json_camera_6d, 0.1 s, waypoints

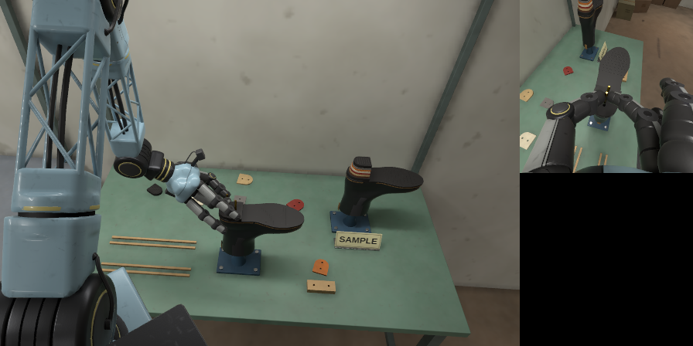R -102 68 1122, 77 39 50, 16 63 -76, 0, tips 0 -13 175, 30 98 176, 0 10 177, -30 98 176. Base. Camera 1151, 4 -72 -69
{"arm": {"position": [-0.102, 0.068, 1.122], "rotation": [0.613, -0.665, -0.426, 0.164, 0.635, -0.755], "gripper": 0.000, "thumb": [0.000, -0.013, 0.175], "index": [0.030, 0.098, 0.176], "middle": [0.000, 0.010, 0.177], "ring": [-0.030, 0.098, 0.176]}, "base": [0.000, 0.000, 0.000]}

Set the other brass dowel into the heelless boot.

{"arm": {"position": [-0.103, 0.071, 1.123], "rotation": [0.607, -0.673, -0.422, 0.165, 0.626, -0.762], "gripper": 0.000, "thumb": [0.000, 0.000, 0.168], "index": [0.030, 0.098, 0.176], "middle": [0.000, -0.013, 0.165], "ring": [-0.030, 0.098, 0.176]}, "base": [0.000, 0.000, 0.000]}
